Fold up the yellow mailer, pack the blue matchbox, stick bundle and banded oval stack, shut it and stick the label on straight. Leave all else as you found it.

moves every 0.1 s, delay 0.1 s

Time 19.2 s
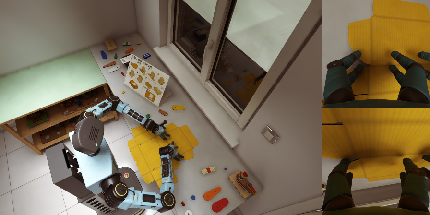C556 R529853393537585537449485585112t519434631i519566631m481566631r481434631e507795297 L510853430551585512543486411064t519540631i519460631m481460631r481540631e416791459

Lm500498500
hold
Rt501500499
hold
R500498500 L499500499
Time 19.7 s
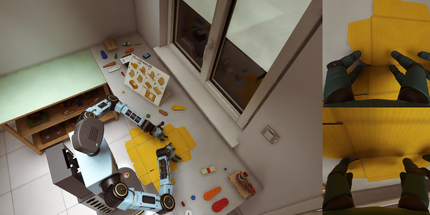C556 R526853391536586537449485585112t519434631i519566631m481566631r481434631e506796295 L506853428551585511543486411064t519540631i519460631m481460631r481540631e413792460

R504484500 L501486503
R508471501 L504473506
R507473500t499500501 L504473506499500500500
Lm500501500
R501495499
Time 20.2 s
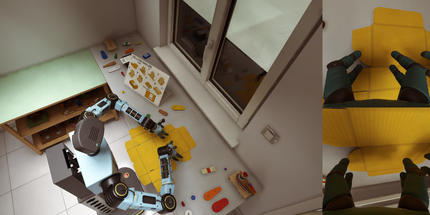C556 R528846391536586537449485585112t520434631i519566631m481566631r481434631e508793294 L507847429551586511543485411064t519540631i519460631m481459631r481540631e413789461

hold
hold
B499500500
B490501499
B476504499
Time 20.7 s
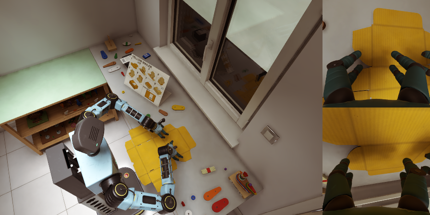C556 R528845391536586537449485585112t519434631i519566631m481566631r481434631e508793294 L507846430550586510543485411064t519540631i519460631m481460631r481540631e413789462

B464506498
B460506498
B467505499
B483503499
hold
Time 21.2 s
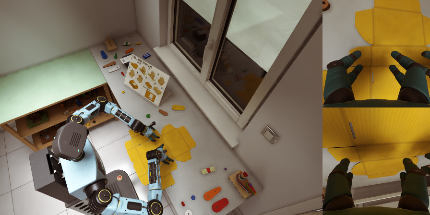C556 R510844384537585537450485585112t519434631i519566631m481566631r481434631e492793288 L490845422551585510543485411064t519540631i519460631m481460631r481540631e398789456

hold
hold
hold
R495497498
hold
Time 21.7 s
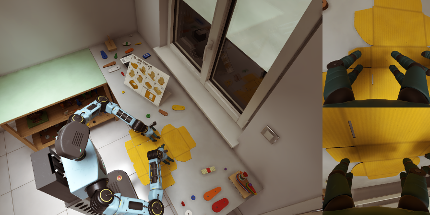C556 R512845384536586537450485585112t519434631i519566631m481566631r481434631e491793288 L491846423551586510543485411064t519540631i519460631m481460631r481540631e398789456

hold
hold
hold
hold
hold
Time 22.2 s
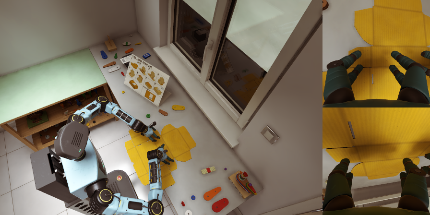C556 R512845384536586537450485585112t519434631i519566631m481566631r481434631e491793288 L491846423551586510543485411064t519540631i519460631m481460631r481540631e398789455

R485502500496500504500 L504500509493500498500t500497500i500503500m500503500r500497500
R472506501491501509500 L510500518486500496500t500488500i500512500m500512500r500488500
R461508503488501512500 L513499526482500494500
R459508503487501513500 L514498528481501493500t500497499i500506499m500506499r500494499
R458508503487500513500 L514498529480500493500t500489497i500517496m500517496r500483496
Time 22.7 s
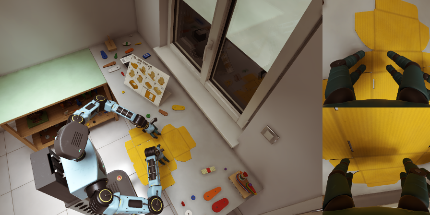C556 R502847385527592527452488587112t519434631i519566631m481566631r481434631e491794292 L495846429554584496542469414044t519530631i519469631m481469631r481531631e395788457

R459509502487500513500 L515498528480500493500t500496499i500505499m500505499r500495499
R459509502487500514500 L515498528480500493500t500490498i500513497m500513497r500487497
R460509501487501513500 L515498528481500493500t500504502i500494502m500495502r500505502
R464509501488501512500 L514499527481499493500
R470509501490501510500 L514499525482499493500i500492502r500508502
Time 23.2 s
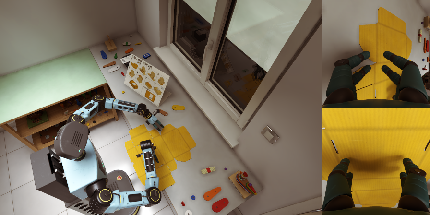C556 R483851386508599508454497589112t519434631i519566631m481566631r481434631e488797304 L502846441561574471537441428031t519525630i519478630m481478630r481522630e393788457

R480510501494500507500 L513499522483500493500t500502500
R488512500497500504500 L512499520485500494500
R495513499 L511500518486500495500
R498513499500500500500 L510499516487500495500
R499508498502500496500 L506499510491500496500
